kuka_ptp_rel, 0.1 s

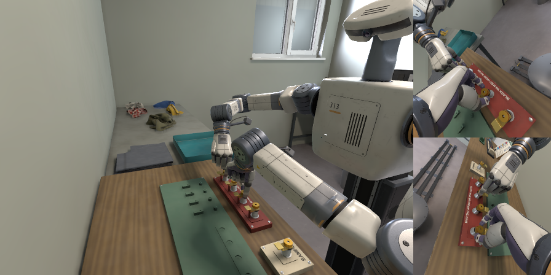R joints 56 69 -60 123 92 -60 -23, 429 -203 62, 0 -1 -100, 34 94 -1, 12, tips 15 28 124, 15 65 126, 7 44 63, -10 41 56, -22 42 51. L joints 64 19 -66 100 88 -78 -36, 430 -61 64, 0 1 -100, 33 94 1, 13, tips 15 -27 125, 15 -66 126, 7 -44 64, -10 -41 57, -22 -41 52. Torso joints 658. Base. Camera 740 439 457, -32 -88 -35, -94 34 0

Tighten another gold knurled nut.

R: PTP_REL {A1 1.08, A2 -3.16, A3 0.05, A4 -3.92, A5 4.23, A6 -6.56, A7 -11.15}
R: GRIP(12.0)
R: SET_middle({middle_x -0.5, middle_y 0.3, middle_z 1.0})
R: SET_ring({ring_x 0.0, ring_y 0.5, ring_z 1.5})
R: SET_little({little_x 0.5, little_y -1.5, little_z 0.8})
L: PTP_REL {A1 -1.38, A2 1.06, A3 0.19, A4 4.33, A5 -8.44, A6 0.78, A7 13.69}
L: GRIP(12.5)
L: SET_middle({middle_x -0.5, middle_y -0.5, middle_z 2.1})
L: SET_ring({ring_x 0.0, ring_y 0.8, ring_z 2.6})
L: SET_little({little_x 0.1, little_y 0.3, little_z 1.4})
